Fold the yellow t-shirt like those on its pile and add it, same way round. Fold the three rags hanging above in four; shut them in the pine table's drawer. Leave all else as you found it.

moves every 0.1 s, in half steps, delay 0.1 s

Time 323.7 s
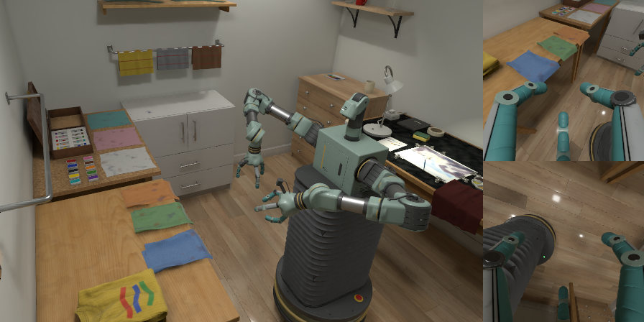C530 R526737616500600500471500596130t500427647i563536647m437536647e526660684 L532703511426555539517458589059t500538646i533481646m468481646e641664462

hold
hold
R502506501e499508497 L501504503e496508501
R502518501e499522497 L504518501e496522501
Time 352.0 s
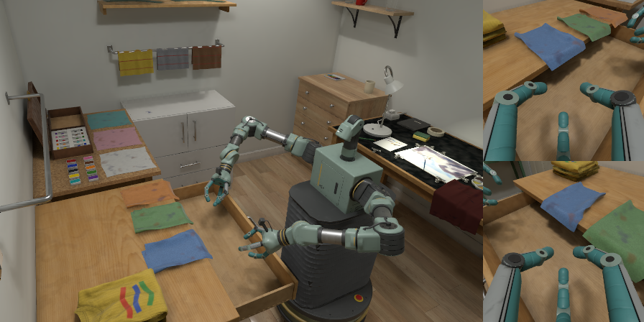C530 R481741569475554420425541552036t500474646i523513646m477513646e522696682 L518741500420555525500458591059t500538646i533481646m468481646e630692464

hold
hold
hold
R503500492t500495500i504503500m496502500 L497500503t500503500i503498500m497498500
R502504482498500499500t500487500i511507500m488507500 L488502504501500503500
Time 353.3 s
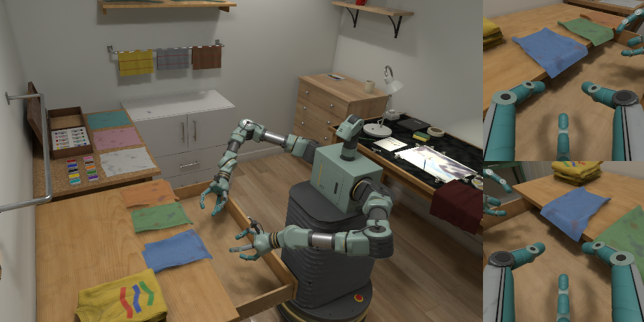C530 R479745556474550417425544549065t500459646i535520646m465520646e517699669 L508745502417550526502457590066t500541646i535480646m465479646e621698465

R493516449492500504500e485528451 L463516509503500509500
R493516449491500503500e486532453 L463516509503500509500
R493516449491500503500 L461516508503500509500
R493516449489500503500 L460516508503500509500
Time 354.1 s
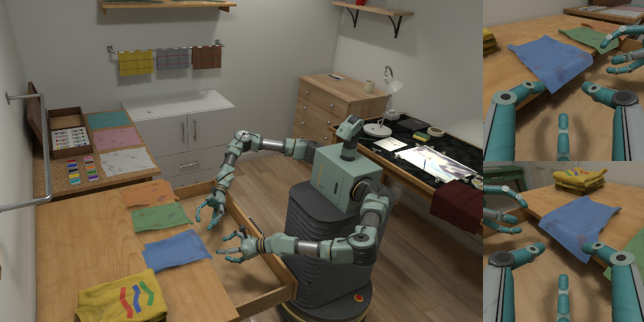C530 R476751540473541413424546545065t500459646i535520646m465520646e513711656 L494750504413541528507454589066t500541646i535480646m465479646e611710468

R478520457 L452520505
R475520460e500454418 L451518503
R471512459e507422395 L449510500
R468502462e515414391 L451504496
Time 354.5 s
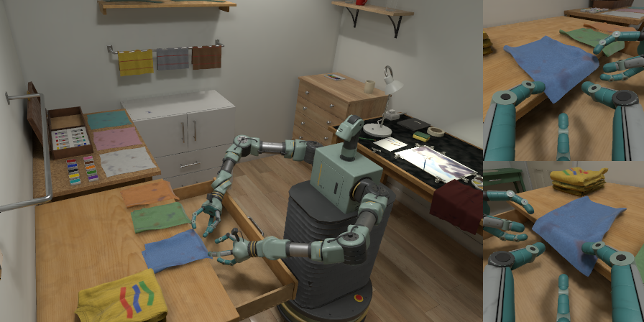C530 R471754533473539412424547545065t500459646i535520646m465520646e513707645 L486754504413539528508454588066t500541646i535480646m465479646e602707473

R468496470 L458496494499498502500
R471492478 L468494494
R485494487 L482496496
L492496499
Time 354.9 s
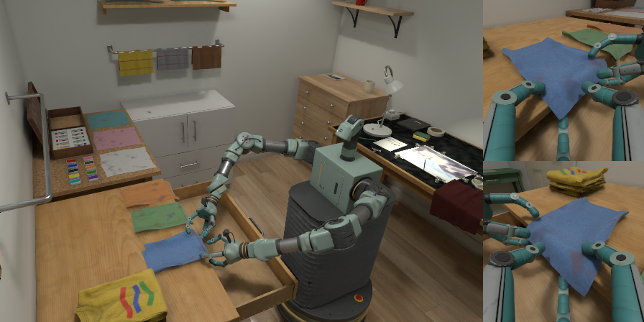C530 R466755528473539412424547545065t500459646i535520646m465520646e515698633 L479754503412539528508454588066t500541646i535480646m465479646e594700480

hold
hold
hold
hold
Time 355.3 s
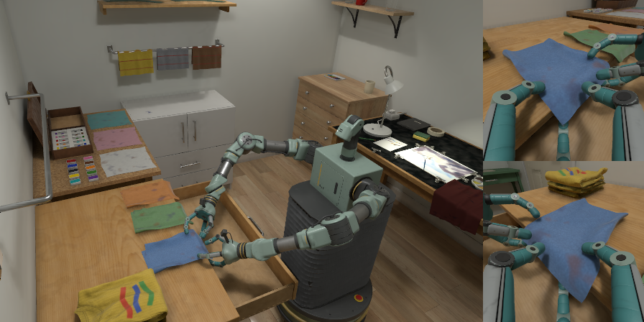C530 R466754527473539412424546545065t500459646i535520646m465520646e515698632 L478754503412539528507454589066t500541646i535480646m465479646e593699481

hold
hold
R508498503
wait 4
Rt500505500i496498500m504498500 L505496504t500496500i496502500m504502500
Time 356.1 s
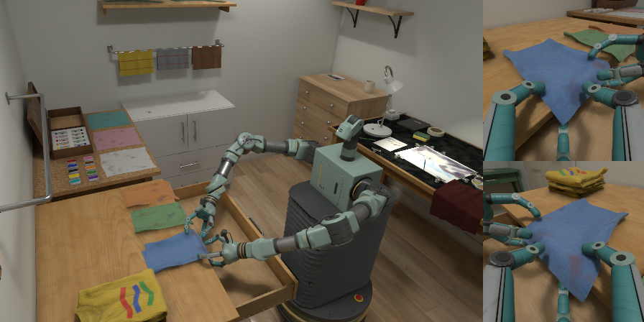C530 R466754527473539412424546545065t500459646i535520646m465520646e515698633 L478754503412539528507454588065t500540646i535480646m465479646e593699481

R505496504
Rt500505500i496498500m504498500e498508499 L507496504t500495500i496502500m504503500
R504496506t500505500i496498500m504498500 L507496504t500496500i496502500m504503500
R504496506t500505500i496498500m504498500 L507496504t500496500i496502500
R504496506t500505500i496498500m504498500 L507496504t500496500i496502500m504502500
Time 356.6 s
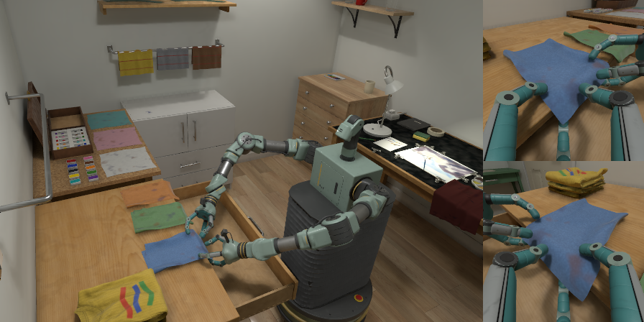C530 R466754528472540412424546545053t500466646i530518646m470518646e515698634 L479754503412539527507454589054t500534646i530482646m470483646e594700480

Rt500505500i496498500m504498500 L507496504t500496500i497502500m504502500
R504496506t500505500i496498500m504498500 L508496503t500496500i497502500
Rt500505500i496498500m504498500 L508496503t500496500i497502500m503502500
R504496506t500504500i496498500m503498500 L508496503t500496500i497502500m503502500
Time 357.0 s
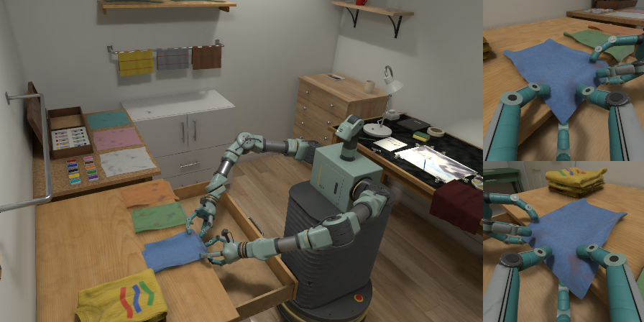C530 R466754528473539412424546545041t500473646i525515646m475515646e515698635 L479754503412539527507454588043t500529646i526485646m474485646e595700480

Rt500504500i496498500m503498500 Lt500496500i497502500m503502500
R504494506t500504500i496498500m503498500 L508496503t500496500i497502500m503502500
Rt500504500i496497500m503498500 L508496503t500496500i497502500m503502500
R506496506t500504500i496497500m503498500 L508496503t500496500i497502500m503502500
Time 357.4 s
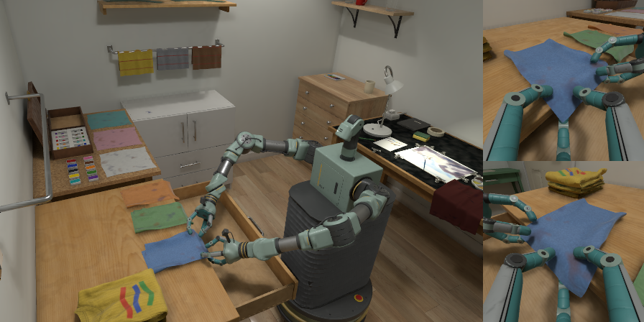C530 R466754529473539412424546545031t500478646i521512646m479513646e515698635 L480754503412539528507454589034t500524646i522487646m478487646e595700479

R507496504t500504500i496497500m503498500 L508496503t500496500i497502500m504502500
R507496504t500504500i496498500m504498500 L508496503t500496500i497502500
R507496504t500504500i496498500m504498500 L508496503t500496500i497502500m504502500
R506496506t500504500i496498500m504498500 L508496503t500496500i497502500
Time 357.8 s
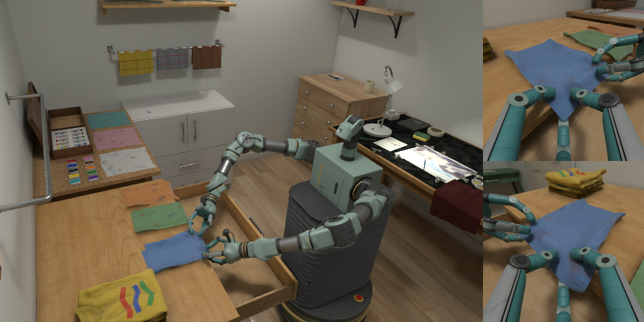C530 R466753529473539412424546545022t500483646i517510646m482511646e515698636 L480753502412539527507454589026t500519646i519489646m481489646e596700479

Rt500504500i496498500m504498500 L508496503t500496500i496502500m504502500
R504496506t500504500i496498500m504498500 Lt500496500m504502500
R505496504t500504500i496497500m504497500 L507496504t500496500i496502500m504502500
R505496504t500504500i496497500m504497500 L507496504t500496500i496502500m504502500
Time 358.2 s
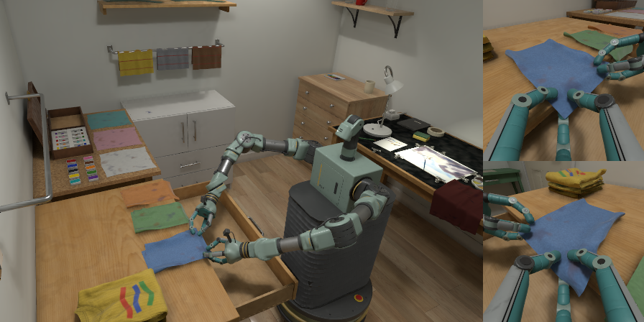C530 R466753530473539412424546545012t500488646i512507647m486508646e515698637 L481753502412539527507454588017t500514646i516491646m485491646e597700478

R507496504t500504500i496497500m504497500 L508496503t500496500i496502500m504502500
R507496504t500505500i495498500m504498500 Lt500496500i496502500m504502500
Rt500505500i495498500m505497500 Lt500496500i496502500m504503500
R505498504t500505500i494497500 Lt500496500i496503500m504503500
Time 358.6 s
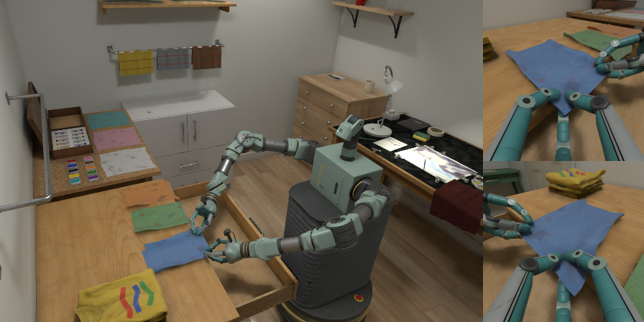C530 R467753530473539412424546545004t500492647i508504647m489506647e514698638 L481753502412539528507454588007t500509646i511493646m489493647e597700478

Rt500506499i494497499m507496499 L505498504t500495500i496503500m505503500
Rt500507499i492496498m503498498 Lt500494500i495503500m506504499
Rt500512493i485492490m516490490 Lt500493499i495502499m503502498
Rt500522486i473485479m528483479 Lt500496498i494503499
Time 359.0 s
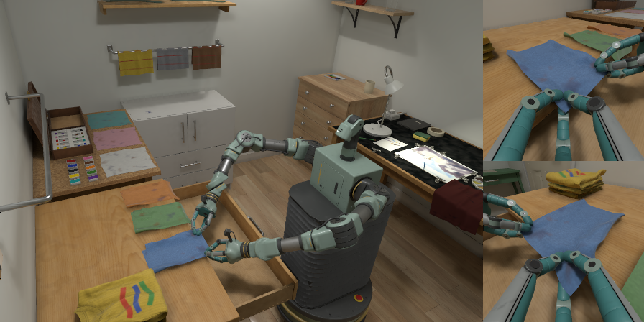C530 R467753531473539412424546545001t500494649i507503649m489507649e514698638 L481753502412539528507454589003t500507649i508496648m490493649e597700478

Rt500529479i465481468m537478469 Lt500497498i494503499
Li494503499
Ri466481469 Lt500493496i493503496m508506495
Rt500528480 Lt500483490i481510486m521513486
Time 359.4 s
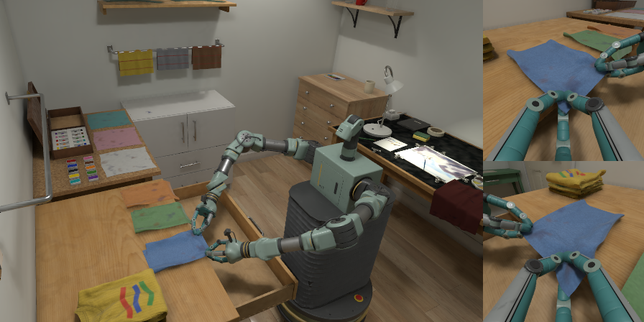C530 R467753530473539412424546545000t500495648i506503648m490507649e514698638 L481753502412539528507454588000t500506647i505497647m490493648e597700478

Lt500474483i472516475m531518476
Lt500471481i469518471m534520472
Lt500472481m533520472
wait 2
Le497506501
Le496510501
Le501512498
Le501512498
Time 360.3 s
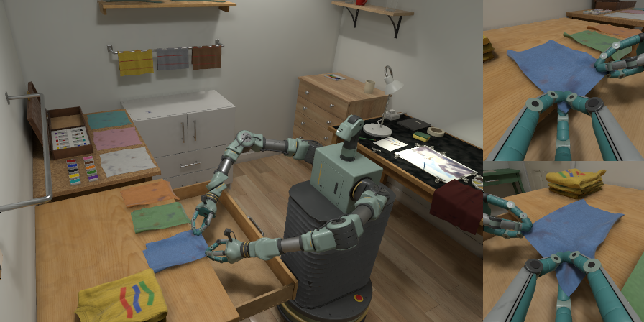C530 R467753530473539412424546545000t500495648i506503648m490507649e514698638 L481753502412539528507454588000t500506647i505497647m490493648e598701477

hold
Le496510501
hold
hold
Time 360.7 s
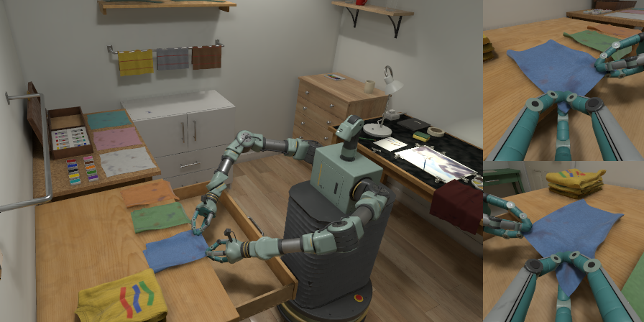C530 R467753530473539412424546545000t500495648i506503648m490507649e514698638 L481753502412539527507454588000t500506647i505497647m490493648e598703477

Le495506503
hold
hold
hold
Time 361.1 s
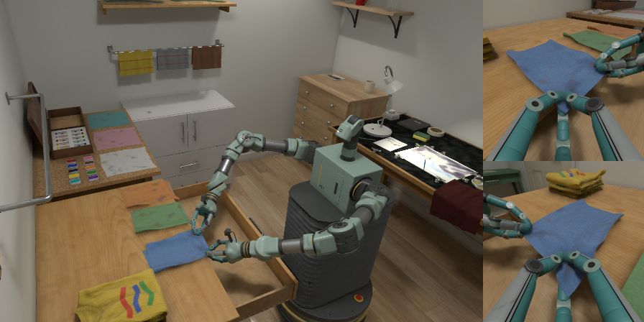C530 R467753530473539412424546545000t500495648i506503648m490507649e514698638 L481753502412539527507454588000t500506647i505497647m490493648e599703476

hold
hold
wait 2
Re497512497
Re497516503
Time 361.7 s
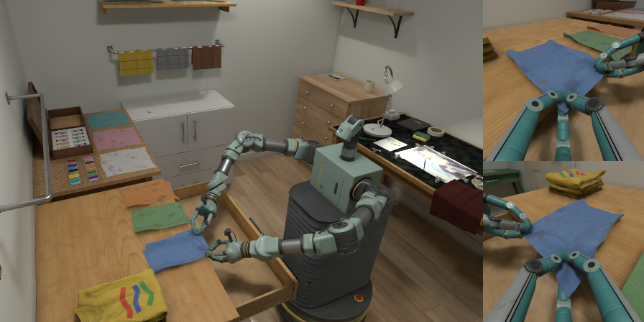C530 R467753530473539412423546545000t500495648i506503648m490507649e514698638 L481753502412539527507454588000t500506647i505497647m490493648e599703476

Re496522507
hold
Re497518503
hold
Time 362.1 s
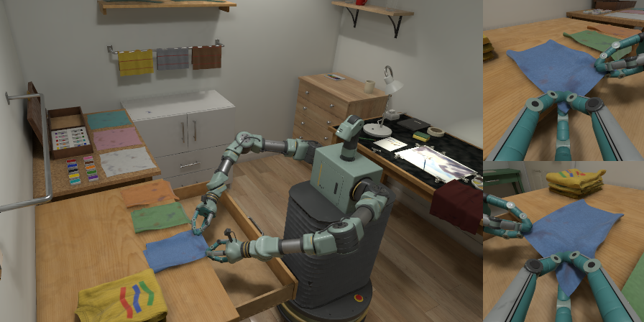C530 R467753530473539412424546545000t500495648i506503648m490507649e514701640 L481753502412539527507454588000t500506647i505497647m490493648e599703476

hold
Re498514499
hold
hold
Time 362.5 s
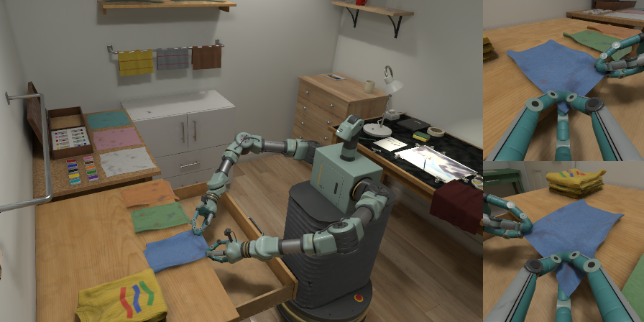C530 R467753531473539412424546545000t500495648i506503648m490507649e513703641 L482753502412539527507454588000t500506647i505497647m490493648e599703476

hold
hold
hold
hold
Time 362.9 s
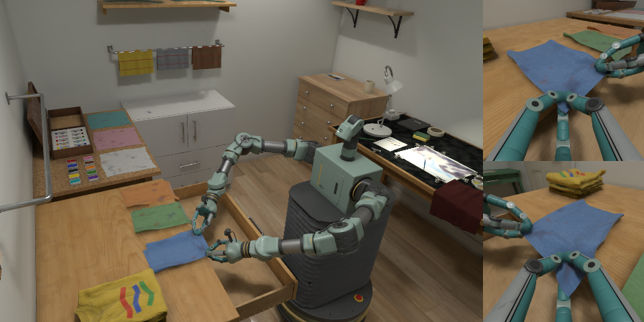C530 R467753531473539412424546545000t500495648i506503648m490507649e513703641 L481753502412539527507454588000t500506647i505497647m490493648e599703476

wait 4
Le489492509
hold
hold
hold
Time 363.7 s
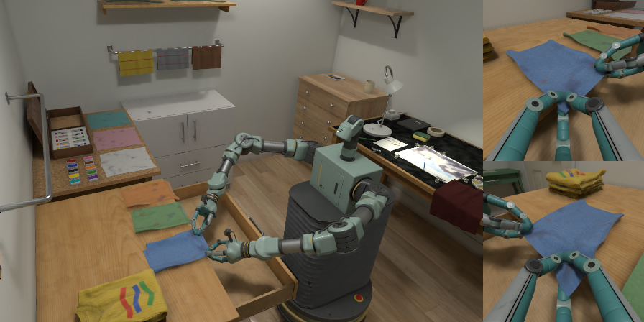C530 R467753531473539412424546545000t500495648i506503648m490507649e513703641 L481753502412539528507454588000t500506647i505497647m490493648e598702477

hold
hold
Re501496490
hold
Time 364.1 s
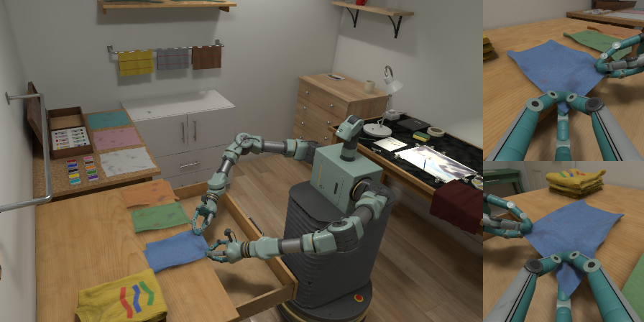C530 R467753531473539412424546545000t500495648i506503648m490507649e513703641 L481753502412539528507454588000t500506647i505497647m490493648e598702477

Re502490486
hold
R502494501500502500500 L503496503501498498500
R504490501503506499500 L503490503499494496500
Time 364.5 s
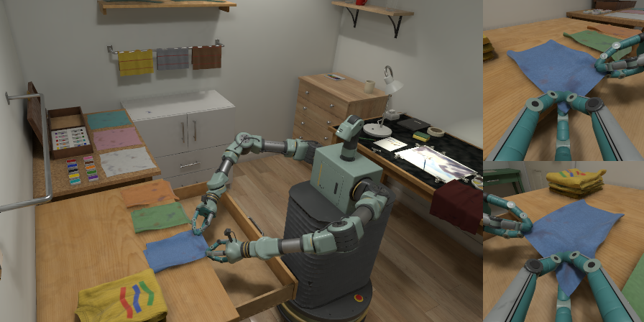C530 R467753530473539412424546545000t500495648i506503648m490507649e514702640 L481753502412539528507454588000t500506647i505497647m490493648e598702477

R506482502507514498500 L504482506498488493500e509514492
R508470503509520497500e499498508 L506472506497480491500e510526489
R509458503512526496500e499498508 L510464508496474486500e509522490
R511452504514530496500e501492503 L510454508497470484500
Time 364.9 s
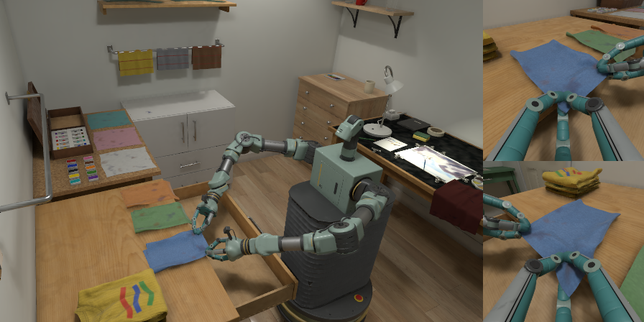C530 R467750530467542416428546552000t500495648i506503648m490507649e514701642 L481751503412542521499454589000t500506647i505497647m490493648e600705475

R513446504513526492500 L510446508499474483500
R511438506513516487500 L511436506504484482500
R510432508510506482500e518426483 L511432504508494482500
R510426509509498480500e516436489 L515426501513500481500
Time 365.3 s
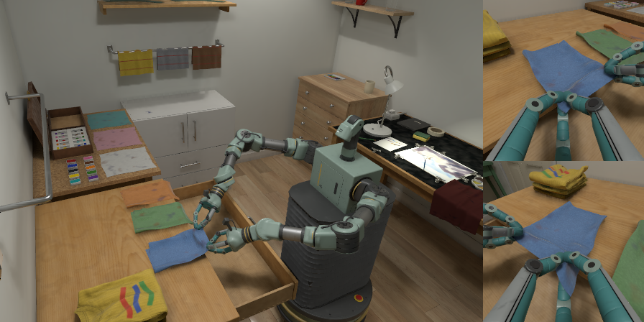C530 R468743531459550424437545563000t500495648i506503648m490507649e515693641 L483743503414551510484455588000t500506647i505497647m490493648e600697477

R512428508507494479500e510462495 L515428501514504482500
R510436508506494481500 L512436502511506485500
R511452506505494485500 L509450503510506489500
R507468504 L508470503
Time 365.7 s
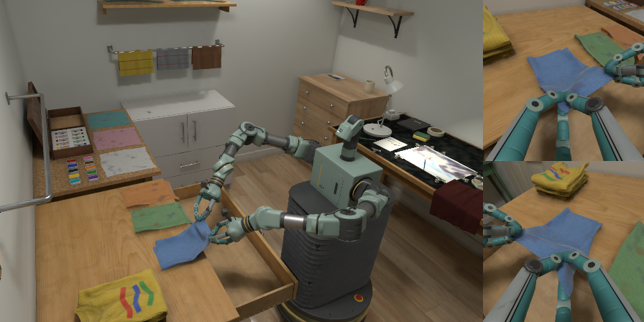C530 R470732532467557425441549564000t500495648i506503648m490507649e517687641 L484733504420557515481451585000t500506647i505497647m490493648e600690478

hold
hold
hold
hold
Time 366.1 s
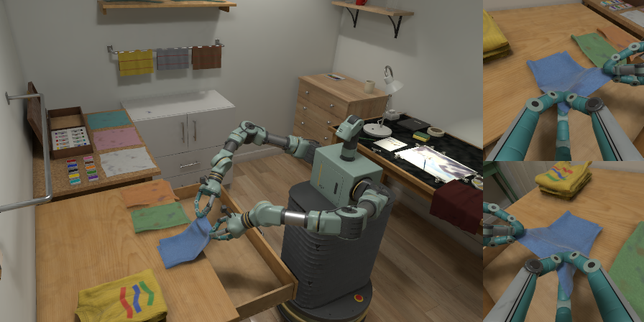C530 R470730532469559425441550564000t500495648i506503648m490507649e517687641 L485730504421559518481449584000t500506647i505497647m490493648e601689478

R501488504499500497500 L503486499501500498500
R503474505499500496500 L504472499503500497500
R507456504499500491500 L508454501506500494500
R509442505500500487500 L512440502511502493500
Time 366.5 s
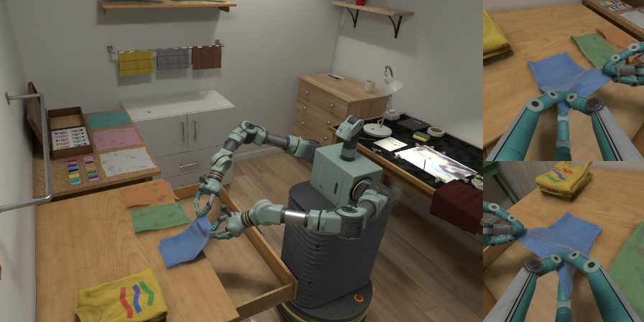C530 R471727532471559425443552563000t500495648i506503648m490507649e517686641 L485727504422560519480448583000t500506647i505497647m490493648e601688479

R513432506501500484500 L516430501513502492500
R517430506502500482500 L521428501514502490500
R523430506501498479500 L525428500517502487500
R530432504501498477500 L532432500518502485500
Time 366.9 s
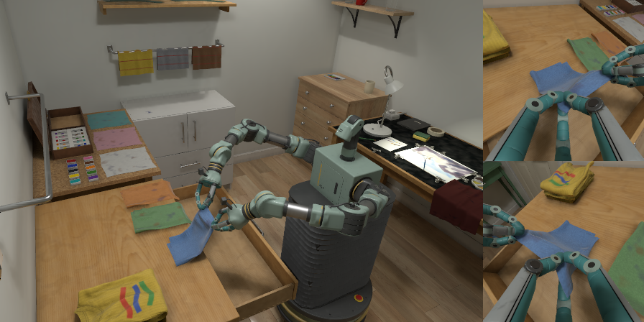C530 R474716533478563425448557564000t500495648i506503648m490507649e519683640 L488716504426563525477443579000t500506647i505497647m490493648e602685479

R539438502501500477500 L541436497520500485500
R549444499501502477500 L550442495518498485500
R556452495501504477500 L558452492518496485500
R561462493503506478500 L564460490515494486500
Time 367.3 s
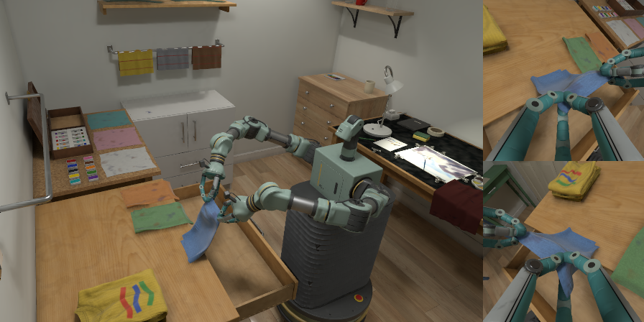C530 R480708532485565426456563564000t500495648i505503648m491507649e520678639 L495708504431566530473438574000t500506647i505497647m490493648e605681479

R564472490502506480500 L568472486515494486500
R568484486504504480500 L569484483513496485500
R566500484505502485500 L566502480511498487500
R561518482506500487500 L561518480508500488500
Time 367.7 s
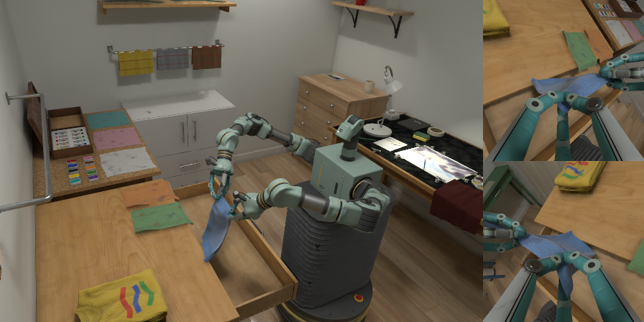C530 R490705530490568427464566566000t500495648i505503648m491507649e523674638 L505705501435568533466435568000t500506647i505497647m490493648e612679475

R554534482505500491500 L555534480503500491500e537512476
R548546482504500493500 L549544480503500491500e533516477
R541554484504500495500 L544552483e528520478
R537556485504500495500 L539554483503502492500
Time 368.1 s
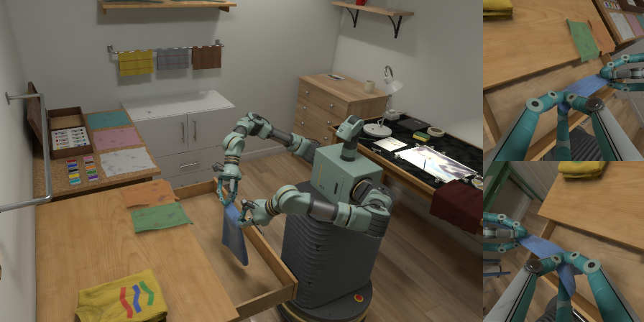C530 R498712527493570429467565568000t500495648i505503648m491507649e523674636 L513712498438571535463435566000t500506647i505497647m490493648e619681471

R532552487504498495500 L532550487
R524542491503498497500 L525540489
R515526494 L515524494499500497500
hold
